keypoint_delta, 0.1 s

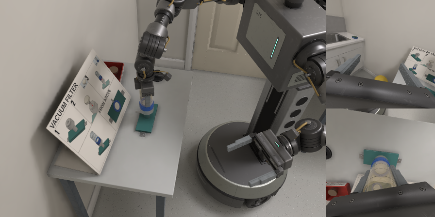R -52 999 877, 0 100 0, 18 0 -98, 54. L 227 769 439, -92 18 -35, -34 7 94, 110. Base. Camera 1133, 1 77 64, 100 -2 0

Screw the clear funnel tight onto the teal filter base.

R500501500504500492494500510 L500500500 B500500500
